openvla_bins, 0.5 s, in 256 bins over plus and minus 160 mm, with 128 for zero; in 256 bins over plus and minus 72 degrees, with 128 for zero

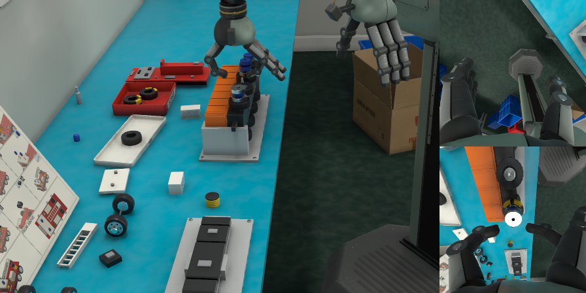R 40 -158 1556, 7 87 48, 99 1 -16, 42, tips 0 -31 129, 23 102 130, 0 28 130, -23 103 129. L 270 -154 1246, 7 87 49, -49 -39 78, 126, tips 0 76 145, 23 -74 147, 0 -74 147, -23 -74 147. Base. Camera 808, -7 -87 -49

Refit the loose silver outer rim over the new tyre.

130 147 138 128 128 128 79 128 131 128 128 127 128 128 126 128 128 128 128 128 128 128 128 128 128 255 128 128 128 128 128 128 128 128 128 128 128 128 128 128 128
